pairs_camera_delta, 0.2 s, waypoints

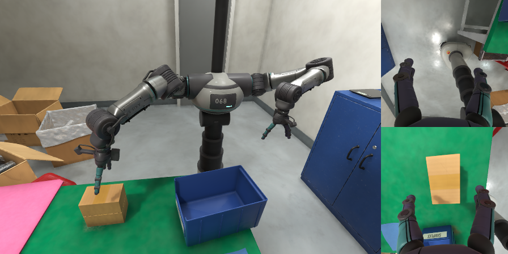R -251 144 519, -21 89 41, -14 -44 89, 83, tips 0 -50 96, 8 49 97, -8 49 97. L 325 35 691, -1 87 49, -99 6 -12, 83, tips 0 50 96, 8 -49 97, -8 -49 97. Camera 1322, 1 -87 -49

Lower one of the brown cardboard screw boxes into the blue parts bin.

R: position x=+0 y=+4 z=+3 | L: position x=+0 y=+5 z=+2
